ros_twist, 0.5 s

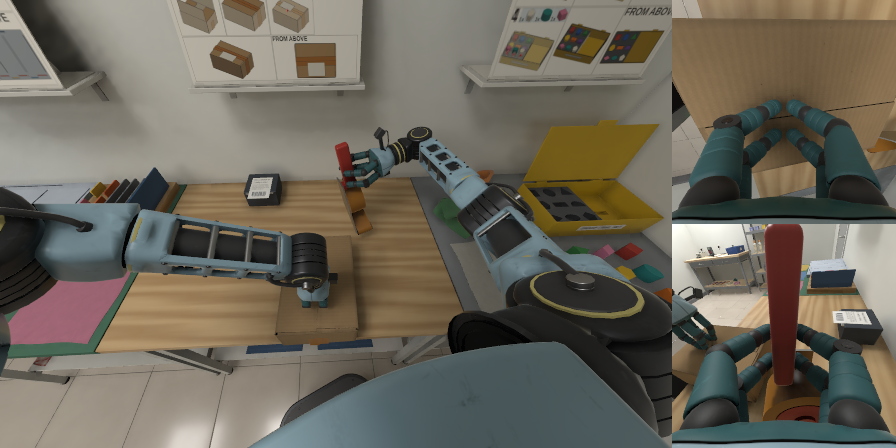R 565 -285 239, 12 96 -26, 98 -15 -12, 15, tips 19 -16 129, 19 15 130, -19 15 130, -19 -17 131. L 343 -92 121, 18 -9 -98, 87 -44 21, 4, tips 19 10 132, 19 -10 131, -19 -10 131, -19 11 131. Base. Head -26 50. Camera 122 -35 642, 57 -28 -77, -44 -90 0

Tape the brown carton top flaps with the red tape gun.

right_twist: {linear: {x: 0.046, y: 0.066, z: -0.008}, angular: {x: 0.28, y: 0.20, z: -0.28}}
right_gripper: {position: 0.001}
right_thumb: {thumb_x: -0.001, thumb_y: -0.002, thumb_z: 0.003}
right_index: {index_x: 0.000, index_y: 0.000, index_z: 0.000}
right_middle: {middle_x: 0.000, middle_y: 0.000, middle_z: 0.000}
right_ring: {ring_x: 0.000, ring_y: 0.000, ring_z: 0.000}
left_twist: {linear: {x: 0.000, y: 0.000, z: 0.000}, angular: {x: 0.00, y: 0.00, z: 0.00}}
left_gripper: {position: 0.010}
left_thumb: {thumb_x: 0.000, thumb_y: 0.000, thumb_z: 0.000}
left_index: {index_x: 0.000, index_y: 0.000, index_z: 0.000}
left_middle: {middle_x: 0.000, middle_y: -0.002, middle_z: -0.002}
left_ring: {ring_x: 0.000, ring_y: 0.000, ring_z: 0.000}
cmd_vel: {linear: {x: 0.000, y: 0.000}, angular: {z: 0.000}}
head: {pan: 0.00, tilt: 0.00}
